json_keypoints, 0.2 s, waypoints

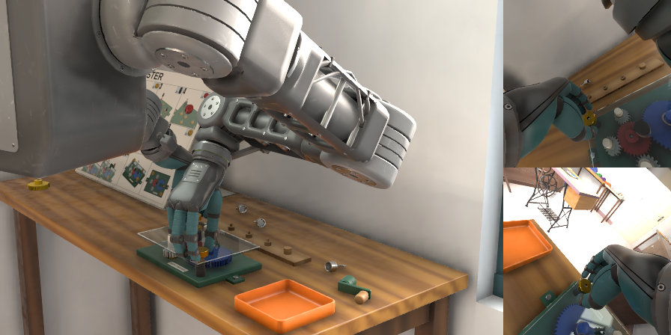R 348 3 858, 0 0 -100, -100 -5 0, 32, tips 15 23 124, 24 70 125, 6 70 126, -10 40 66. L 486 123 860, 0 0 -100, -98 21 -1, 32, tips 15 -24 124, 24 -70 125, 6 -70 125, -10 -40 66. Base. Camera -546 -700 1278, 80 54 -24, 56 -83 -1
{"right": {"points": [348.4, 3.8, 978.1, 374.2, 4.7, 858.1, 322.5, 2.2, 858.1], "thumb": [15.1, 23.0, 124.2], "index": [23.8, 69.7, 125.4], "middle": [6.3, 69.6, 125.5], "ring": [-9.8, 39.9, 66.2]}, "left": {"points": [485.0, 123.6, 979.8, 460.3, 128.6, 859.6, 510.8, 117.9, 859.9], "thumb": [15.1, -23.8, 124.1], "index": [23.7, -70.5, 124.9], "middle": [6.3, -70.2, 125.0], "ring": [-9.9, -40.2, 65.6]}, "base": [0.0, 0.0, 0.000]}

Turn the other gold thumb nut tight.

{"right": {"points": [348.1, 3.6, 978.5, 370.1, 4.3, 858.6, 326.7, 2.2, 858.5], "thumb": [15.1, 26.2, 124.2], "index": [23.8, 64.7, 125.4], "middle": [6.3, 64.6, 125.5], "ring": [-9.8, 39.9, 66.3]}, "left": {"points": [485.1, 123.2, 979.7, 464.0, 127.6, 859.6, 507.4, 118.4, 859.9], "thumb": [15.0, -27.0, 124.1], "index": [23.7, -67.1, 124.9], "middle": [6.3, -66.2, 125.0], "ring": [-9.9, -40.2, 65.7]}}
